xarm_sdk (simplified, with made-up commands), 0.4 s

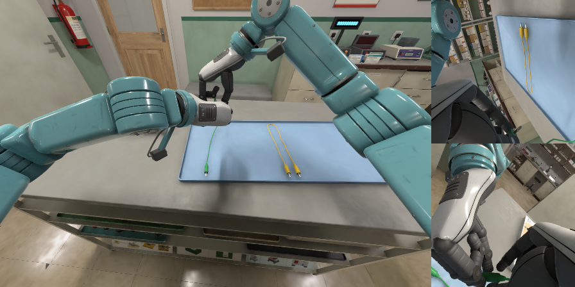R 562 3 196, 0 2 -100, 2 100 2, 10, tips 15 29 124, 15 65 126, 6 43 74. L 546 3 177, 87 0 -50, 1 100 0, 1, tips 16 -34 125, 16 -56 126, 7 -44 63. Base. Head 0 43. Camera 202 0 391, 73 0 -68, 0 -100 0
right.set_servo_cartesian([562.3, 3.3, 195.6, 178.7, -0.3, 178.8])
right.set_gripper_position(91)
right.move_thumb(14.7, 29.0, 124.4)
right.move_index(15.1, 65.0, 125.9)
right.move_middle(6.2, 43.5, 73.9)
left.set_servo_cartesian([546.0, 2.5, 176.7, 179.8, 60.2, 179.5])
left.set_gripper_position(6)
left.move_thumb(15.7, -34.1, 124.7)
left.move_index(16.3, -55.6, 125.8)
left.move_middle(6.5, -44.1, 63.1)
base.move(0.0, 0.0, 0.0)
head.move(0.0, 43.0)

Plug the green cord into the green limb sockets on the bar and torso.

right.set_servo_cartesian([562.3, 2.9, 192.7, 178.7, -0.2, 178.8])
right.set_gripper_position(61)
right.move_thumb(14.7, 32.0, 124.4)
right.move_index(15.2, 60.0, 125.9)
right.move_middle(6.1, 43.6, 74.1)
left.set_servo_cartesian([546.0, 2.4, 176.4, 179.8, 60.2, 179.5])
left.set_gripper_position(3)
left.move_thumb(16.8, -45.5, 121.3)
left.move_index(17.9, -44.1, 121.8)
left.move_middle(6.5, -44.0, 62.9)
base.move(0.1, 0.2, 0.0)
head.move(0.2, 42.9)
